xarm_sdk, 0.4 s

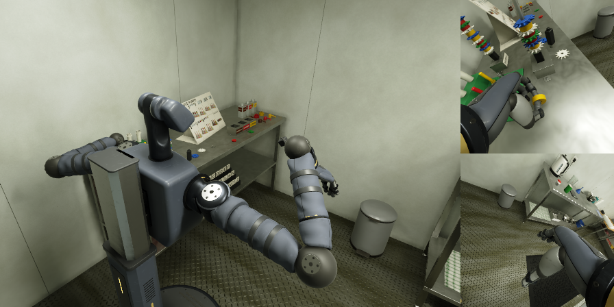R 330 -429 1085, 0 0 -100, 87 -50 0, 96, tips 15 -12 123, 21 106 124, 4 106 125, -13 107 122, -28 104 102. L 312 515 850, 4 -25 -97, -98 -17 0, 1, tips 18 -34 106, 19 -56 108, 7 -45 63, -10 -43 56, -22 -42 50. Base. Camera -431 -663 1613, 70 54 -46, 62 -78 2
right.set_servo_cartesian([330.3, -429.4, 1084.7, -179.9, 0.1, 60.0])
right.set_gripper_position(850)
right.move_thumb(14.9, -12.1, 123.1)
right.move_index(21.1, 105.6, 124.2)
right.move_middle(4.0, 106.3, 125.3)
right.move_ring(-12.5, 106.7, 121.6)
right.move_little(-28.1, 104.4, 102.2)
left.set_servo_cartesian([312.0, 515.4, 849.5, 179.8, -14.4, -80.0])
left.set_gripper_position(6)
left.move_thumb(17.6, -34.5, 105.8)
left.move_index(18.7, -55.6, 107.8)
left.move_middle(6.6, -44.7, 62.8)
left.move_ring(-9.7, -43.2, 55.7)
left.move_little(-22.0, -41.8, 50.4)
base.move(0.0, 0.0, 0.0)

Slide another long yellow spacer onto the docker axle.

right.set_servo_cartesian([330.2, -429.4, 1084.6, -179.9, 0.1, 60.0])
right.move_thumb(14.9, -12.0, 123.1)
left.set_servo_cartesian([304.7, 484.2, 827.6, 180.0, -24.2, -78.9])
left.set_gripper_position(0)
left.move_thumb(18.7, -43.5, 101.4)
left.move_index(20.6, -44.9, 101.6)
left.move_middle(6.6, -44.3, 63.0)
left.move_ring(-9.9, -42.5, 56.0)
left.move_little(-21.3, -41.0, 51.0)
base.move(-0.1, 0.0, 0.0)
